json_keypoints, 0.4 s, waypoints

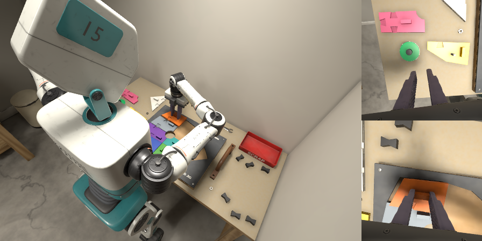R 488 3 56, -1 0 -100, 0 -100 0, 33. L 330 320 137, 0 0 -100, 7 -100 0, 24. Base. Camera -118 -414 882, 55 34 -76, 58 -81 5
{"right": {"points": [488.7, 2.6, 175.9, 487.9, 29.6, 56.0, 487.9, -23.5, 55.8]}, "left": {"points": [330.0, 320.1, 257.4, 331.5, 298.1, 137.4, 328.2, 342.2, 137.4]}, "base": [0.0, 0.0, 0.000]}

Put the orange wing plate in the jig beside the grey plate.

{"right": {"points": [488.0, 14.5, 169.0, 488.2, 24.8, 49.1, 488.2, 4.5, 49.0]}, "left": {"points": [330.0, 320.3, 257.4, 331.5, 298.2, 137.4, 328.3, 342.3, 137.4]}}
